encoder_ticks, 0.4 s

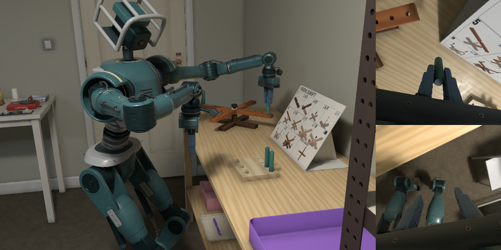R joints 93 42 -89 128 93 -90 68, 332 -121 172, 0 1 -100, 33 -95 -1, 58. L joints 77 63 -60 66 78 -104 49, 495 517 195, 0 -1 -100, 75 -66 1, 17. Torso joints 367. Base. Camera 781 -1296 659, -35 89 -31, 93 36 -3
3104,2524,1033,3509,3109,1019,2817,58,2919,2770,1364,2804,2931,870,2601,17,367,0,0,2048

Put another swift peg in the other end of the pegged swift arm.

3105,2524,1034,3508,3111,1018,2816,58,3018,2731,1342,2494,2842,882,2593,0,366,0,0,2048
